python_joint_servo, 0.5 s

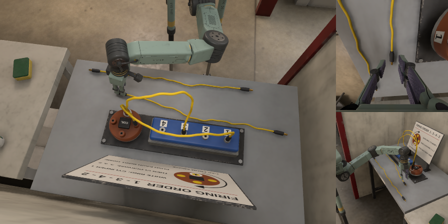R joints -4 107 75 80 71 99 -152, 647 -377 74, -5 -15 -99, 95 -33 0, 33. Torso joints 530. Base. Camera 1116 -191 922, -38 0 -93, 6 100 -2
arm.servo_j([-0.074, 1.863, 1.303, 1.401, 1.240, 1.731, -2.661])
arm.gripper.move(0.033)
torso.move(0.530)
base.move(0.000, 0.000, 0.000)

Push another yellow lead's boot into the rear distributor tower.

arm.servo_j([-0.090, 1.835, 1.324, 1.441, 1.260, 1.697, -2.669])
